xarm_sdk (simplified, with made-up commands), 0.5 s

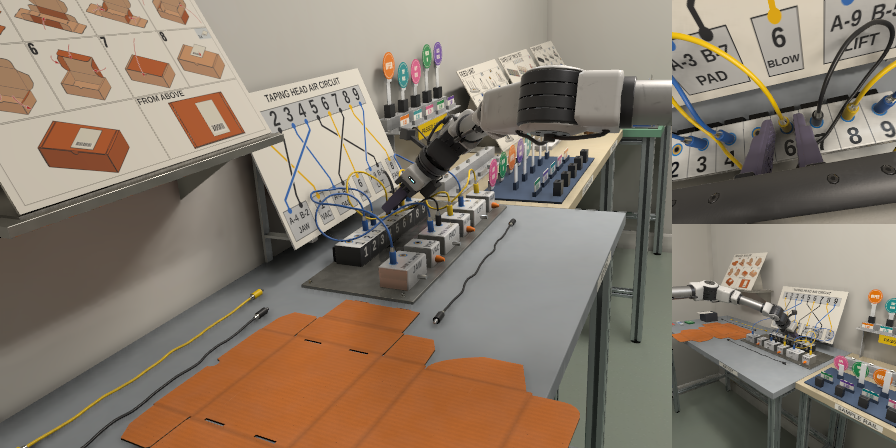R 989 -231 70, 72 -1 -70, 0 -100 2, 22. Base. Camera 405 953 458, 50 -81 -30, -86 -50 -9
arm.set_servo_cartesian([988.7, -230.6, 69.6, 178.7, -45.9, 1.0])
arm.set_gripper_position(172)
base.move(0.0, 0.0, 0.0)

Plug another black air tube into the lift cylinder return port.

arm.set_servo_cartesian([941.2, -230.6, 133.6, 178.8, -43.5, 0.9])
base.move(0.0, 0.2, 0.0)
